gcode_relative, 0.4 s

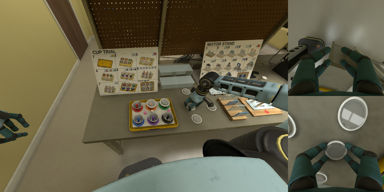R 360 -430 18, 0 0 -100, -17 98 0, 44, tips 19 -30 131, 19 30 131, -19 30 131, -19 -30 131. L 409 420 161, 0 0 -100, 98 17 0, 24, tips 19 20 131, 19 -20 131, -19 -20 131, -19 20 131. Base. Head -18 52. Camera 124 -23 569, 58 -19 -79, -31 -95 0

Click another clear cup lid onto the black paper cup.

T1 G91 G1 X0.0 Y0.0 Z0.0 A0.0 B0.0 C0.0 S31.4
T1 M100 (thumb) 0.0 6.3 0.0
T1 M100 (index) 0.0 -8.0 0.1
T1 M100 (middle) 0.0 -6.3 0.1
T1 M100 (ring) 0.0 6.4 0.1
